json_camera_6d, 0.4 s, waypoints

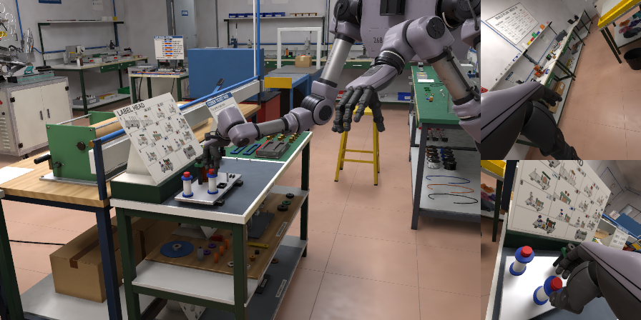R -101 30 1579, -3 95 31, -50 -28 82, 33, tips 15 23 124, 23 71 125, 5 71 126, -11 40 65, -27 38 58. L 264 -74 976, -1 100 10, 91 -3 42, 96, tips 15 12 123, 26 -105 124, 5 -106 125, -16 -106 122, -40 -102 103. Base. Camera 1424, -2 -95 -30
{"right": {"position": [-0.101, 0.030, 1.579], "rotation": [-0.863, 0.133, -0.487, -0.504, -0.276, 0.818], "gripper": 0.033, "thumb": [0.015, 0.023, 0.124], "index": [0.023, 0.071, 0.125], "middle": [0.005, 0.071, 0.126], "ring": [-0.011, 0.040, 0.065], "little": [-0.027, 0.038, 0.058]}, "left": {"position": [0.264, -0.074, 0.976], "rotation": [-0.419, -0.093, 0.903, 0.908, -0.029, 0.418], "gripper": 0.096, "thumb": [0.015, 0.012, 0.123], "index": [0.026, -0.105, 0.124], "middle": [0.005, -0.106, 0.125], "ring": [-0.016, -0.106, 0.122], "little": [-0.040, -0.102, 0.103]}, "base": [0.000, 0.000, 0.000]}

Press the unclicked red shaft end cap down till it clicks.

{"right": {"position": [-0.113, 0.012, 1.594], "rotation": [-0.863, 0.166, -0.477, -0.505, -0.293, 0.812], "gripper": 0.033, "thumb": [0.015, 0.023, 0.124], "index": [0.023, 0.071, 0.125], "middle": [0.005, 0.071, 0.126], "ring": [-0.011, 0.040, 0.066], "little": [-0.027, 0.038, 0.059]}, "left": {"position": [0.264, -0.074, 0.976], "rotation": [-0.419, -0.093, 0.903, 0.908, -0.029, 0.418], "gripper": 0.096, "thumb": [0.015, 0.012, 0.123], "index": [0.026, -0.105, 0.124], "middle": [0.005, -0.106, 0.125], "ring": [-0.016, -0.106, 0.122], "little": [-0.040, -0.102, 0.103]}, "base": [0.000, 0.000, 0.000]}
